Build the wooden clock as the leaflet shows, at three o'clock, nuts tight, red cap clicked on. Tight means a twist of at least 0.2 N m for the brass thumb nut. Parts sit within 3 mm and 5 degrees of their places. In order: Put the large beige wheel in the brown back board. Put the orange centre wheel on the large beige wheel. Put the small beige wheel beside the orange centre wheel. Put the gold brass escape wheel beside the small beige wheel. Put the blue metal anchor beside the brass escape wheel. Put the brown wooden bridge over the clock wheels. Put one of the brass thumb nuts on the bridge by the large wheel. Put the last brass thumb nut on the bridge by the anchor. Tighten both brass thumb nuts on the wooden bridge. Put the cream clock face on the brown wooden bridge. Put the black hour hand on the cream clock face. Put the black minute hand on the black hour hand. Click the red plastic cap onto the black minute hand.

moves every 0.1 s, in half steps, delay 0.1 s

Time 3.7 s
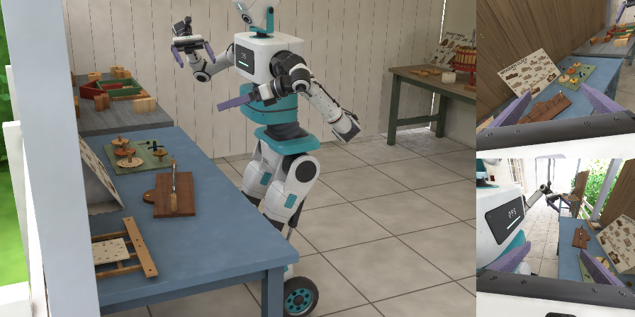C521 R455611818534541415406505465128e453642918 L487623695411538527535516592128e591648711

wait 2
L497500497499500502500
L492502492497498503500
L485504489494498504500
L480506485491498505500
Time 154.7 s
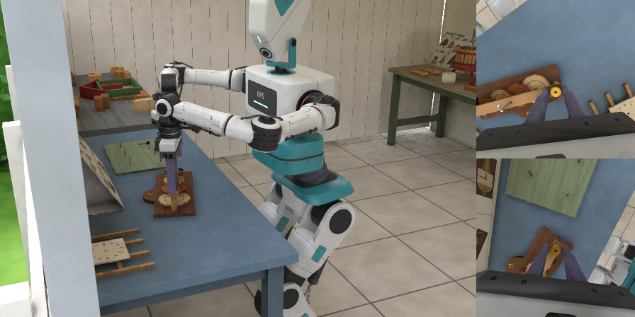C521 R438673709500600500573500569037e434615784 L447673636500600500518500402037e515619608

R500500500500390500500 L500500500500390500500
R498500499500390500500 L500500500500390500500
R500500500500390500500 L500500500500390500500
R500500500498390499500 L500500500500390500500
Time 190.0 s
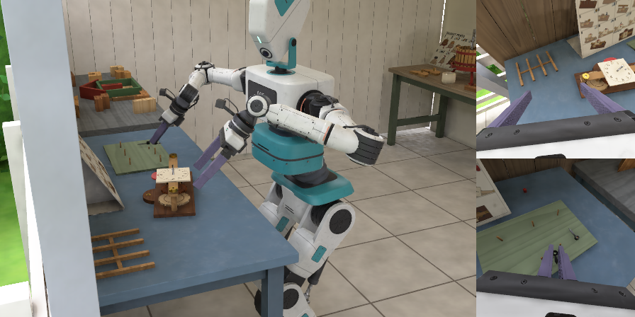C521 R410678772441578519530500595012e460625834 L467650607434575495493500600127e581623592

R513426445500474500500
R517444429501468498500
R518464423500466500500
R519480421500466500500
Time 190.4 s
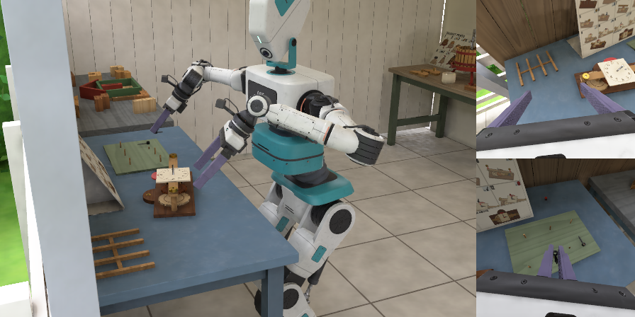C521 R413665758438578506509499600012e454623829 L467650607434575495493500600127e581623592

R519488421500464500500e472494473
R521492422498464499500e477492473
R521494422498464499500e477496473
R521494422498464499500e477498468
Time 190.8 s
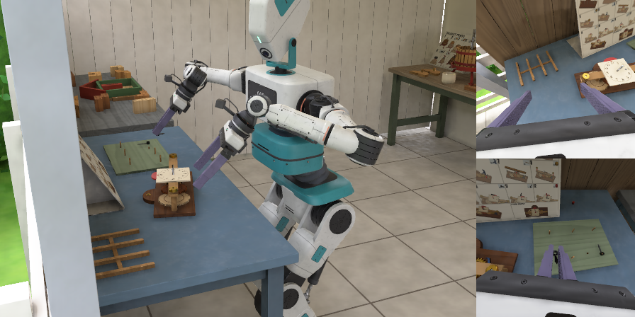C521 R418663741439579489482499598012e449622822 L467650607434575495493500600127e581623592

R521494422498464499500e477498468
R522494423498464499500
R523494421499464502500
R523494421499464502500
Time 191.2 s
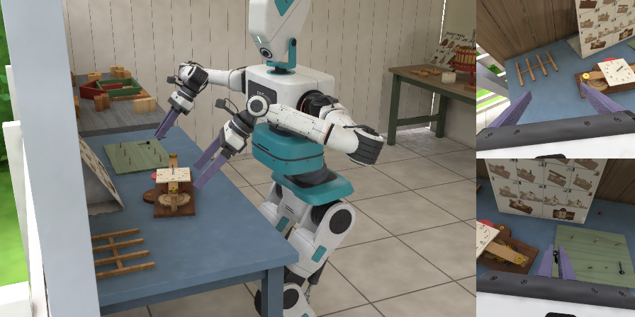C521 R423662724444578473456499590012e443622814 L467650607434575495493500600127e581623592

R522494423498466499500
R524494423498466499500
R524494423500464500500
R526494424500464500500e483494464
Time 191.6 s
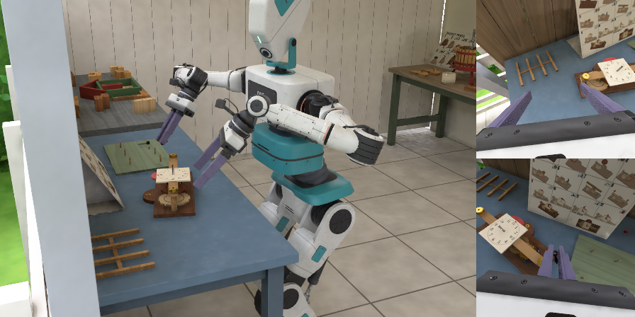C521 R428660707453579460434499575012e439623805 L467650607434575495493500600127e581623592

R526492424498464499500
R526492424498464499500
R524494423498464499500
R525494426500464500500
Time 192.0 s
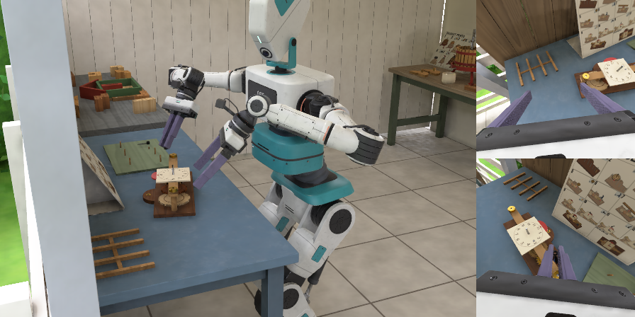C521 R434659690466579448416500555012e436622795 L467650607434575495493500600127e581623592

R525494426500466500500
R524496428498466499500
R525498432498468499500
R522500440497472501500
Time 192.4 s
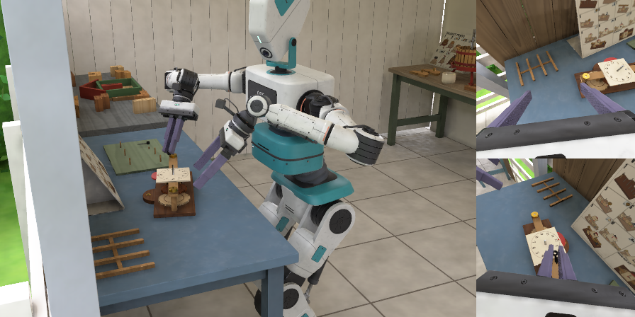C521 R439658674481579442405500532012e434623784 L467650607434575495493500600127e581623592

R519504450497476501500
R513510464500482500500e498502480
R508514477500488500500
R505510489
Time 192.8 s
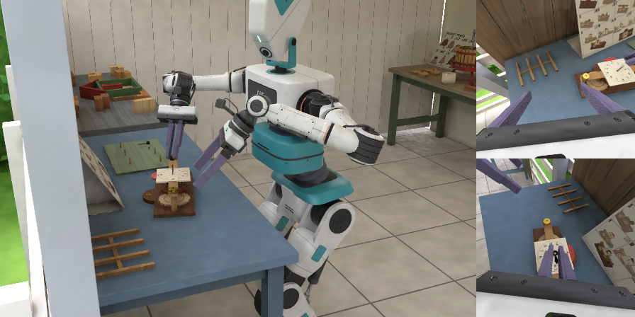C521 R442660666489579439402500518012e433624778 L467650607434575495493500600127e581622592

hold
R500498500
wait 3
R500502500
R499506497500498500500
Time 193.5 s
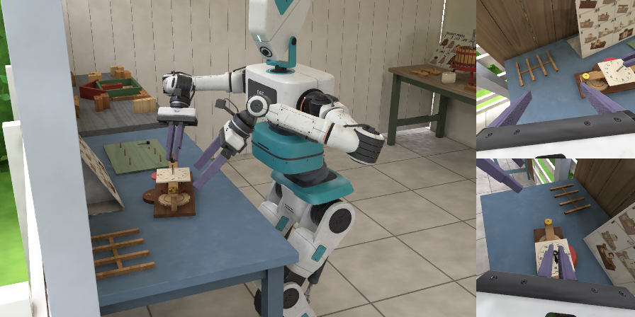C521 R443660665489578439402500517012e433624778 L467650607434575495493500600127e581622592

R499510497
R498512499
R500512500
R502512501
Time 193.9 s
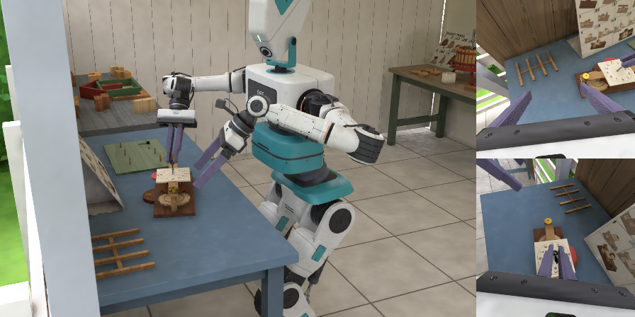C521 R442662665490578439401500517012e433626778 L467650607434575495493500600127e581622592

R502512501
R500512500
R498510499
R500510500
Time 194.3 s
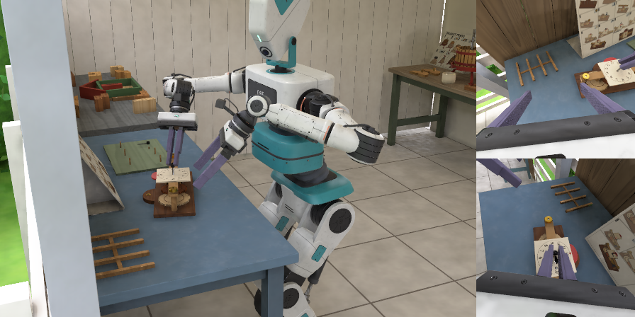C521 R442665665490579439401500516012e434627778 L467650607434575495493500600127e581622592

R500512500
R500512500
R500512500
R500512500
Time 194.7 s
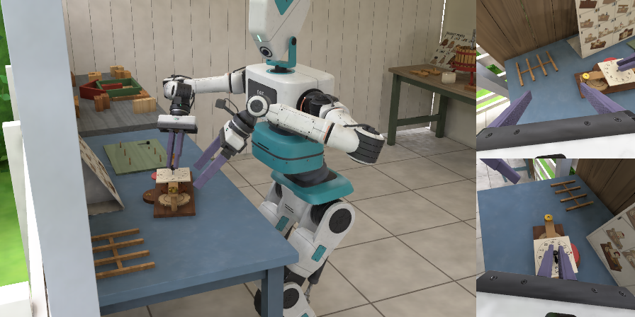C521 R442667665490578439401500516012e434628779 L467650607434575495493500600127e581622592

R500510500
R500510500
R500512500
R500510500
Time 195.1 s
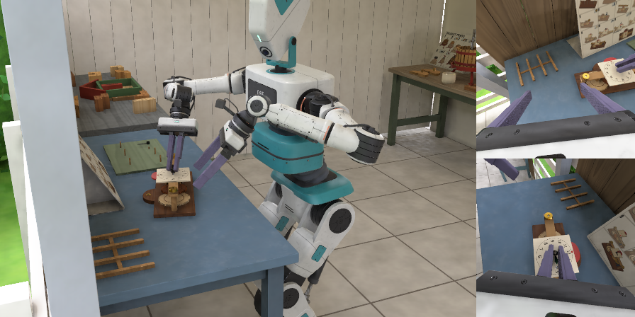C521 R442670665490578439401500517012e434630779 L467650607434575495493500600127e581622592

R500506500
hold
hold
R499500502503500499522
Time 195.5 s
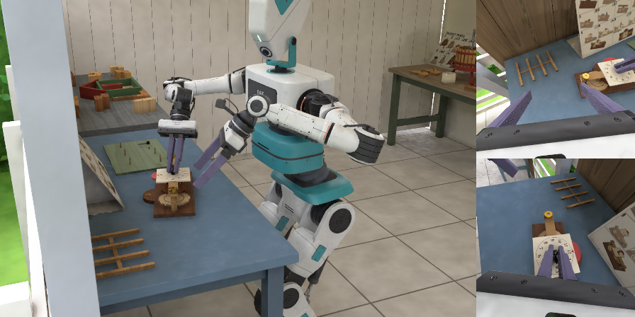C521 R442671665490578439401500517012e434630779 L467650607434575495493500600127e581622592

hold
R500500500500500500500
hold
hold
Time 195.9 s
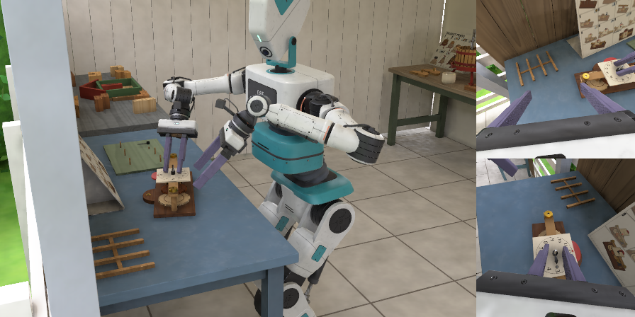C521 R442671665490579439401500517034e434630779 L467650607434575495493500600127e581622592

hold
R500496500
R500480500
R498464506500502500500
R489452530500504500500
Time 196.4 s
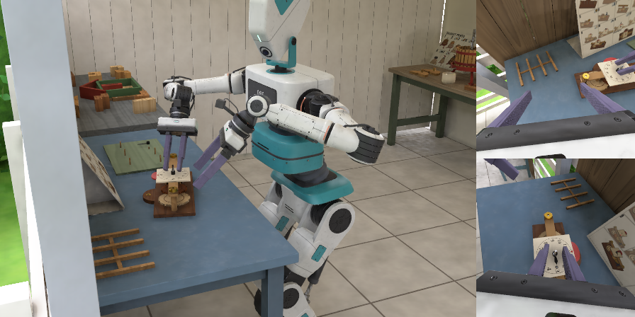C521 R442667666490579439401500517034e434628779 L467650607434575495493500600127e581622592

R479452559500508500500
R473468582500512500500
R470490596500516500500
R467506603500516500500e529496606
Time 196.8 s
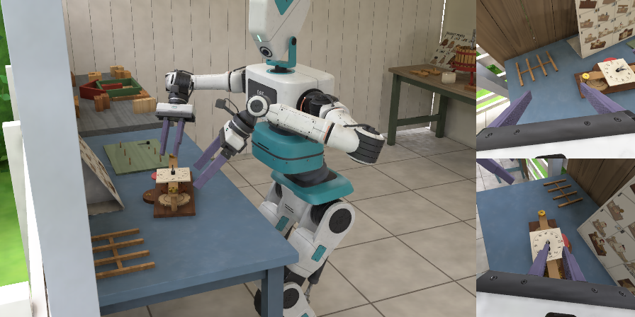C521 R437660682484578440403500526034e436625795 L467650607434575495493500600127e581622592

R467512603500516500500
R467514601500516500500
R467516601503516499500
R467516603503514499500
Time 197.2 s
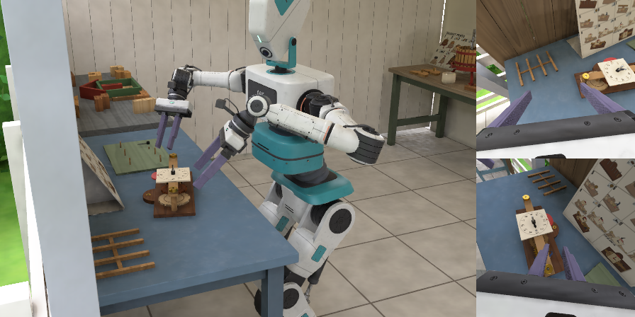C521 R430662702477578442407500536034e443625812 L467650607434575495493500600127e581623592

R467516603500514500500
R467518603500516500500
R467516601502516501500
R467516601503516499500
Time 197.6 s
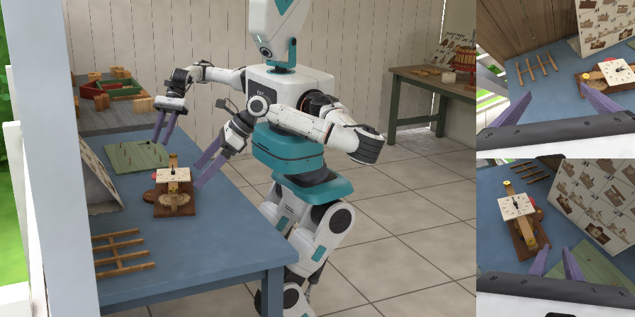C521 R422666727470578445412500548034e462623836 L467650607434575496493500600127e581622592

R467516603501516498500
R466516605500516500500
R467516603500516500500
R467516601500516500500
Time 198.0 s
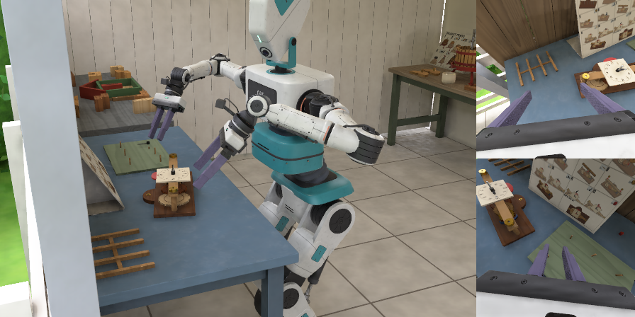C521 R415670750464578449418500558034e481618847 L467650607434575495493500600127e581623592

R467516603502516501500e566486524
R467518603502516501500
R467516601500516500500
R471518598501516498500 L500502500
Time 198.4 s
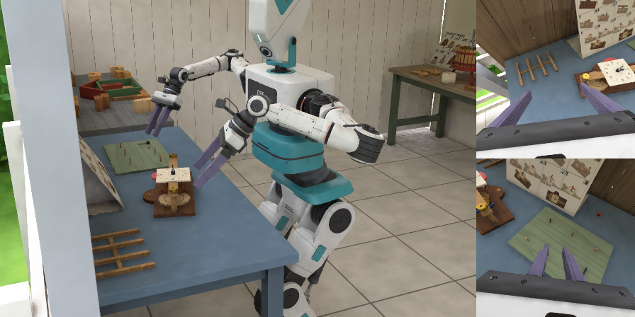C521 R408673772458578454426500567034e494615851 L467650607434575495493500600127e581622592

R471518592500514500500
R474518580502512501500
R478520567502510501500
R484522548500508500500
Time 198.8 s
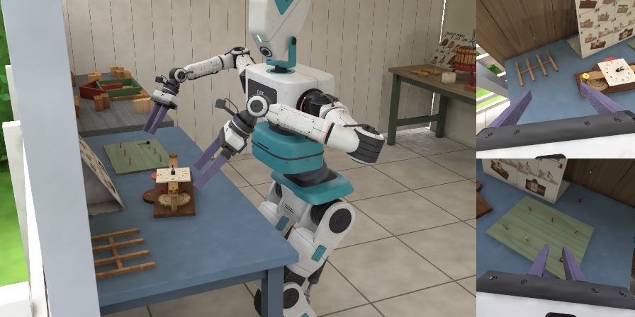C521 R402677790454578458432500573034e499613852 L467650607434575495493500600127e581622592

R491520531500506500500
R496510514
hold
hold
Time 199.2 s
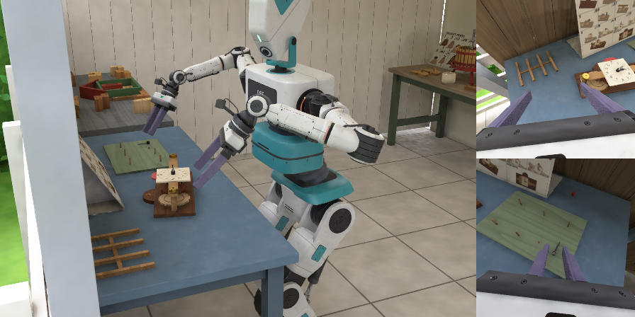C521 R401680794453578459434500575034e500613852 L467650607434575495493500600127e581622592

hold
hold
R497514497
R495528496500498500500e489512500
R495534496
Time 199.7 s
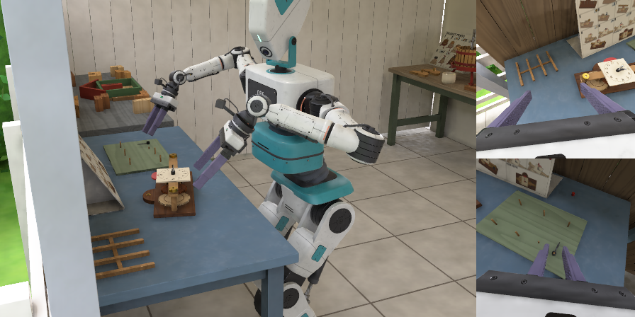C521 R400682793453578459434500575034e498614852 L467650607434575495493500600127e581622592

R493530495
R495526496
R497520497
R499512497
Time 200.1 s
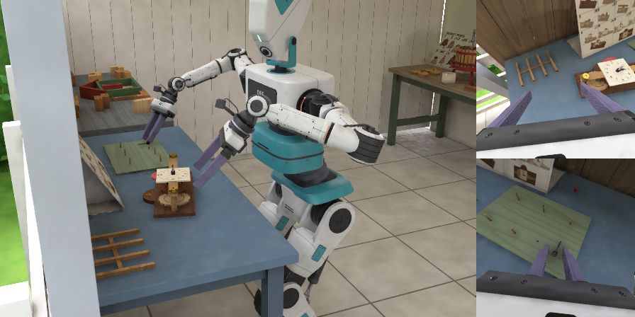C521 R399688792454578458433500575034e496615851 L467650607434575495493500600127e581622592

R500504500
hold
hold
R500500500500498500466
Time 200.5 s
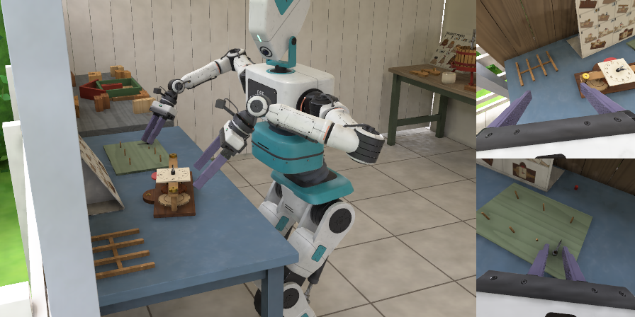C521 R399689792454578459433500575034e496615851 L467650607434575495493500600127e581622592

hold
hold
hold
hold
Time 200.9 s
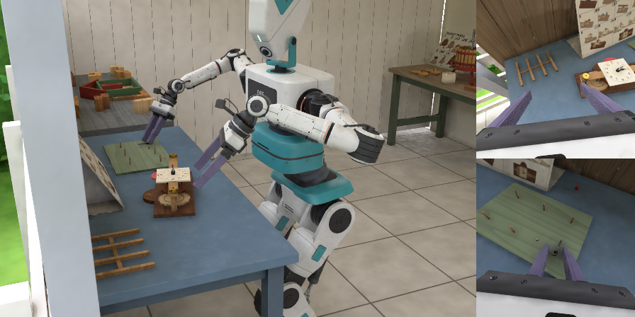C521 R399689792454578458433500574020e495615851 L467650607434575495493500600127e581622592

hold
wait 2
R500496500
R500482500
R502468496
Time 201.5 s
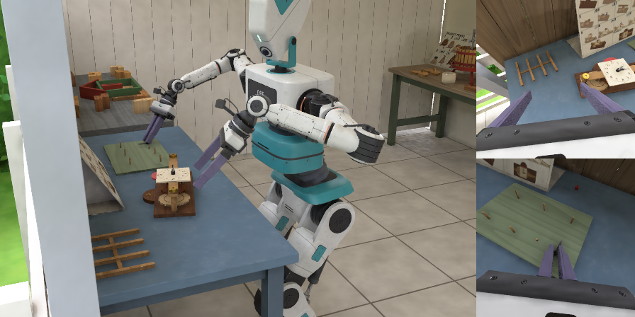C521 R399688792454578458433500574012e496615851 L467650607434575495493500600127e581622592

R506460481500502500500
R511458464
R517464444500504500500
R524472430500504500500
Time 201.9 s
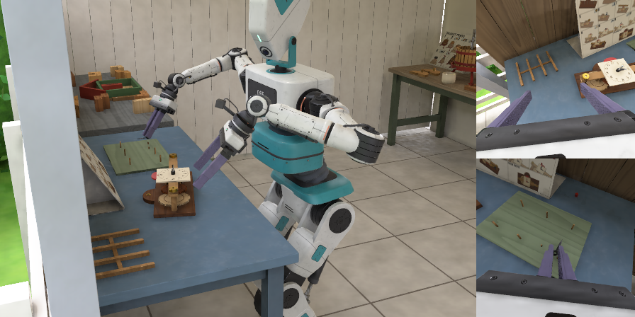C521 R401680787453578459434500575012e496614851 L467650607434575495493500600127e581622592

R527478418500504500500
R529480412500504500500e466516494
R529482408498506499500
R530482406498506499500
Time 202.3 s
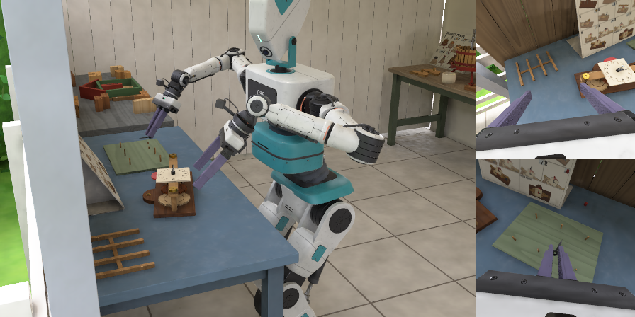C521 R407675769452578461437499577012e489616850 L467650607434575495493500600127e581622592

R532484405500506500500
R533482403500506500500
R531482402498504499500
R531484402498504499500
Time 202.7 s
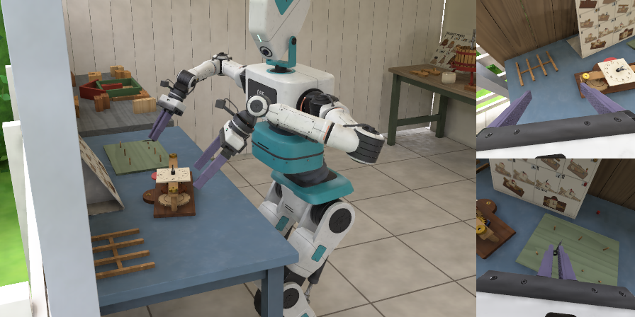C521 R414671748450578463440500580012e471621842 L467650607434575495493500600127e581622592

R533484403500506500500
R531482402500506500500
R531484402500506500500
R530484404500506500500e414508380
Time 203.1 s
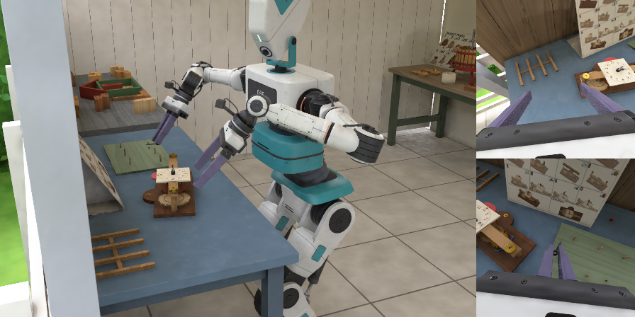C521 R421667727449578465443500582012e448627821 L467650607434575495493500600127e581622592

R532484405500506500500
R533482403500506500500
R533484403498506499500
R533484403497504501500
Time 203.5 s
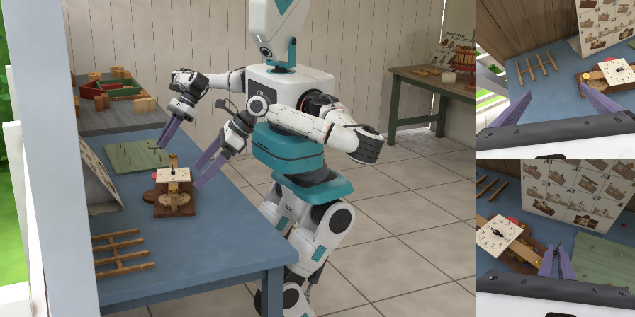C521 R428664706447579468448500585012e435627792 L467650607434575495493500600127e581622592

R533484403499504502500
R532484405500504500500e494464382
R530486410500504500500e504454395
R529488417498504499500e513450408
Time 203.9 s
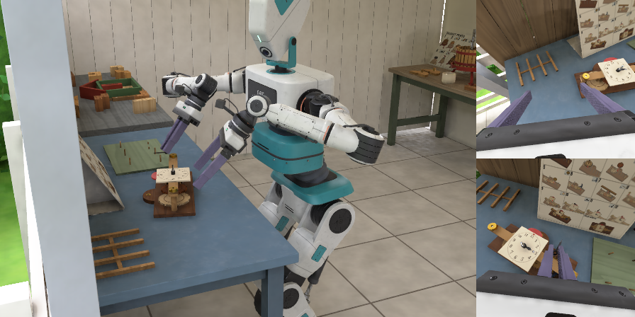C521 R434661687446578470451500587012e433623771 L467650607434575495493500600127e581623592

R525492426497504501500e515458424
R523498436e516478437
R516504452498502499500e513494454
R511512470
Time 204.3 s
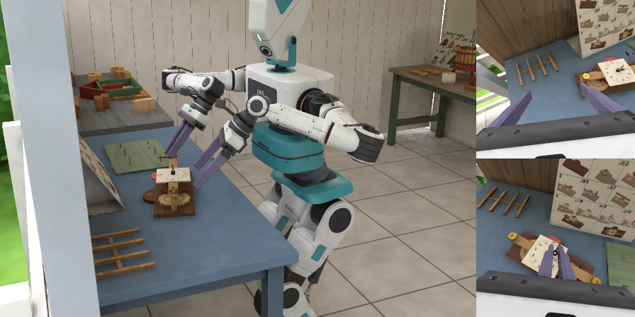C521 R440659669444578471454500589012e437614751 L467650607434575495493500600127e581622592

R504508485
hold
hold
hold
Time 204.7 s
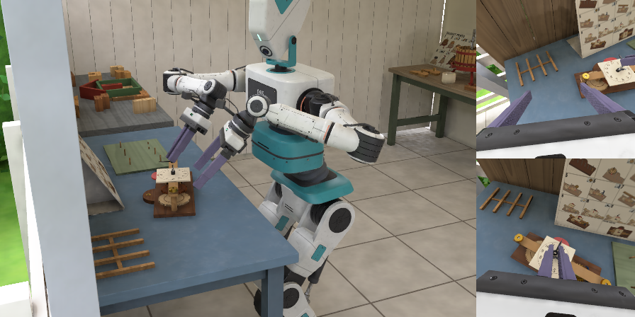C521 R441660667445578471454500589012e438615749 L467650607434575495493500600127e581622592

R500502500
R500506500503498497500
R500510500
R498512499501498498500
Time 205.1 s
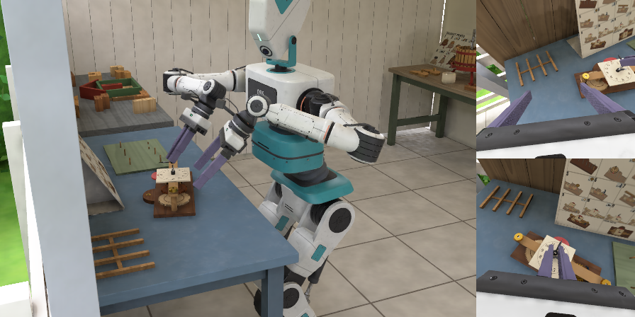C521 R441661667446579472453500589012e438616749 L467650607434575495493500600127e581622592

R500512500
R500510500
R500512500
R500512500
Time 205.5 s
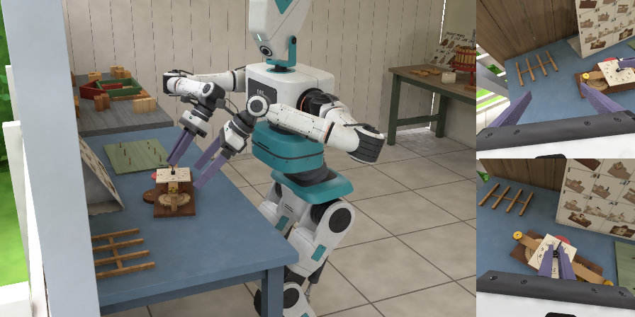C521 R441664666446579471453500588012e438617750 L467650607434575495493500600127e581622592

R500512500
R500512500
R500512500
R500510500
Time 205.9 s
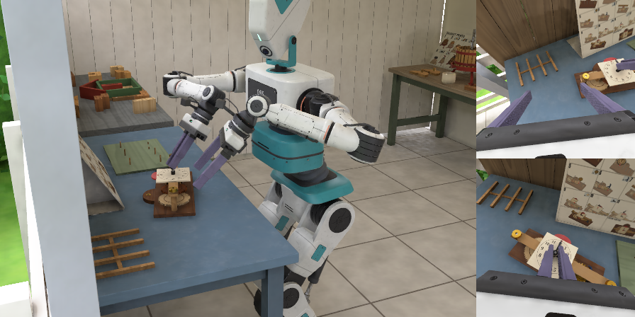C521 R441667667446579472453500588012e438618750 L467650607434575495493500600127e581622592

R500510500
R500508500
hold
hold
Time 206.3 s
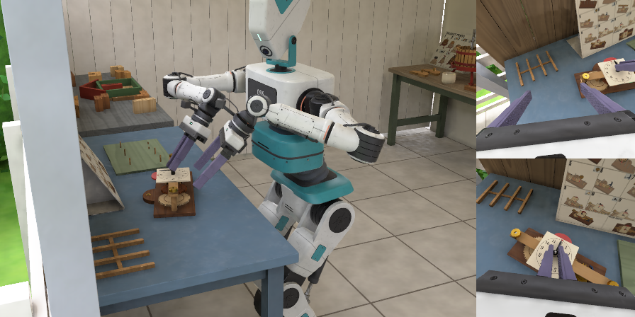C521 R441668666446579471453500588012e438619750 L467650607434575495493500600127e581622592

R500502500501500498522
hold
hold
hold
hold
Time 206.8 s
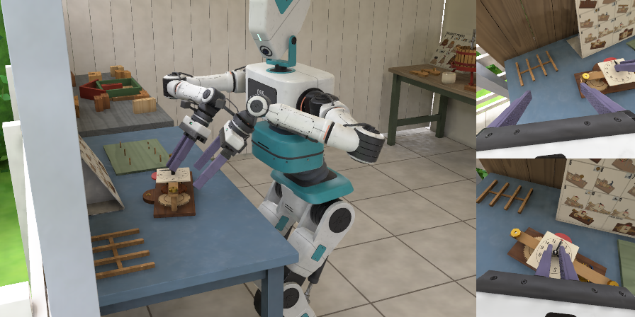C521 R441668666447580471453500588034e438619750 L467650607434575495493500600127e581622592

hold
hold
R500488500
R499470502
R487452516
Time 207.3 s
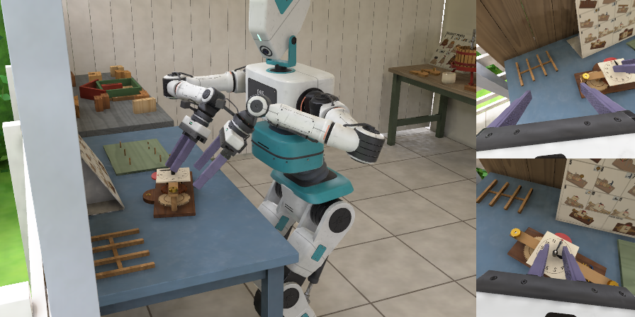C521 R441666667447580472453500588034e438618750 L467650607434575495493500600127e581622592

R472444536499502502500
R454452556
R441470572499502502500
R433486580499502502500
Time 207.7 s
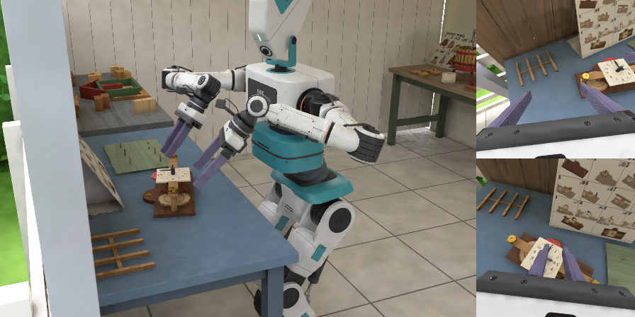C521 R433656676446579471454500589034e434614763 L467650607434575495493500600127e581622592

R431496584498504504500
R430500583
R430502581501504503500
R427504580500504504500e514506593
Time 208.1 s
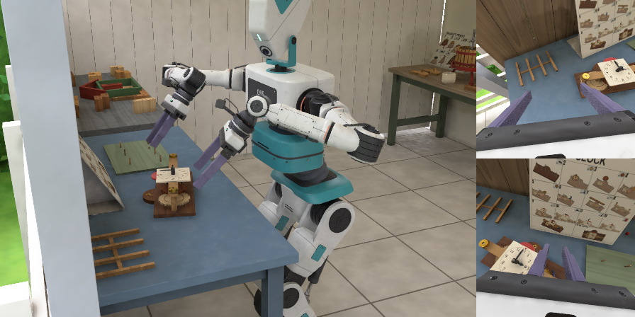C521 R418655694443577472455500590034e434616786 L467650607434575495493500600127e581622592

R426504577e521504594
R424502576499502502500
R421502573499504502500
R418502569498504504500
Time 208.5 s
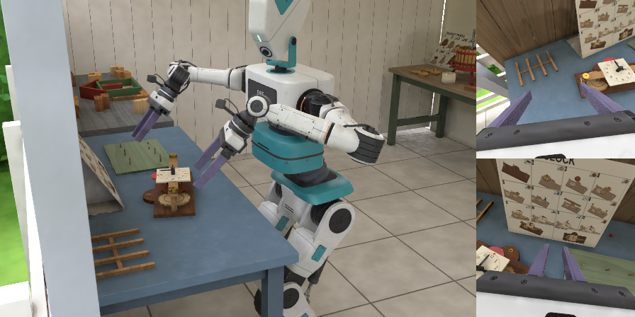C521 R402655710441576472457500590034e439618805 L467650607434575495493500600127e581622592

R416502568
R414502568498502504500
R414502563
R413504561498504504500
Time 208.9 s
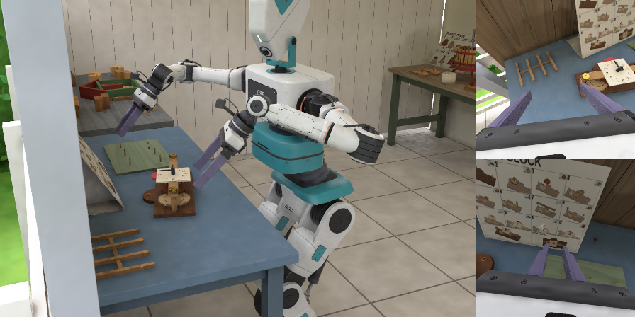C521 R383656725439575473459500591034e444620816 L467650607434575495493500600127e581622592

R411502560
R409502559498502504500e506500511
R408502556498502504500e502498505
R410506553498504504500e496500498
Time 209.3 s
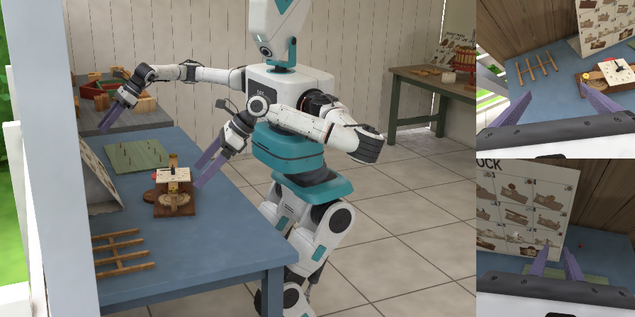C521 R363657738438573473460500592034e446621818 L467650607434575495493500600127e581622592

R413514550
R419524546500502504500
R427538543
R442552534499502502500
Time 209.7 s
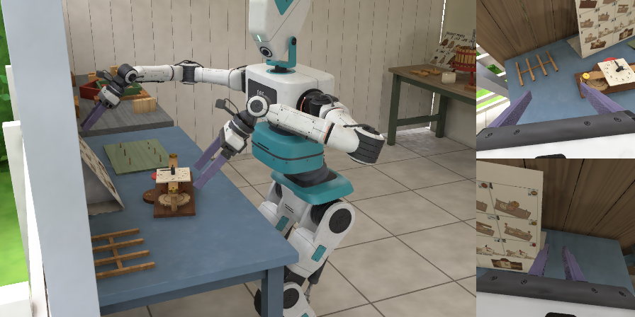C521 R345661749436572474462500592034e444623815 L467650607434575495493500600127e581622592

R457562525499502502500
R470566515
R481566509
R492558503
